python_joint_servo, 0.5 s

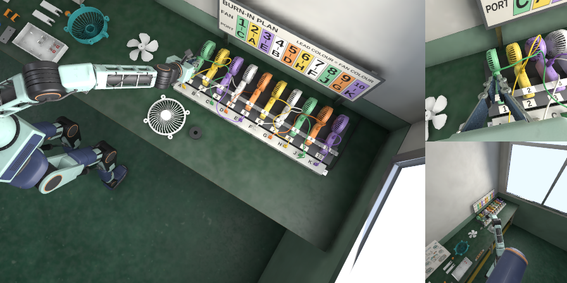R joints 47 62 9 69 49 28 -85, 675 -414 103, 67 1 -75, 1 -100 -1, 7. Torso joints 372. Base. Camera 238 -797 1232, 16 12 -98, 53 -85 -1
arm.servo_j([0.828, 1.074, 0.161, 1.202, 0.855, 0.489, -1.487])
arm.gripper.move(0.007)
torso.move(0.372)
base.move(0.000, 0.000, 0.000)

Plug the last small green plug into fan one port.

arm.servo_j([0.821, 1.083, 0.150, 1.196, 0.846, 0.493, -1.474])
arm.gripper.move(0.000)
